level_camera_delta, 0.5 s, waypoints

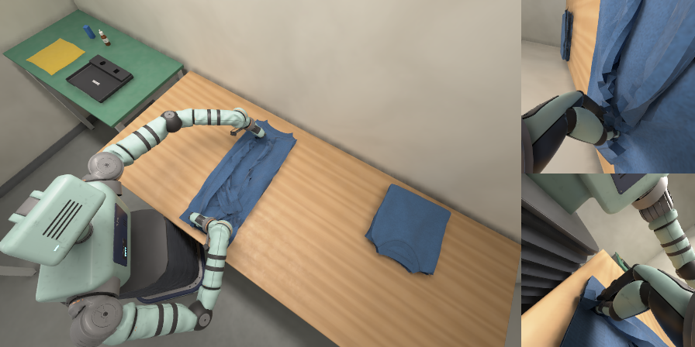R -284 1022 258, -35 91 23, -75 -42 51, 0, tips 12 30 105, 18 41 105, 4 42 108. L 11 1014 711, 16 86 49, -86 -12 49, 0, tips 13 -33 104, 18 -42 105, 3 -38 105. Base. Camera 1048, 1 90 43, 100 -1 0

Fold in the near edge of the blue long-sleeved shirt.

R501501499500500500500t506539477i496474483m501483489 L504501498t505463477i496527483m501513491 B500500500
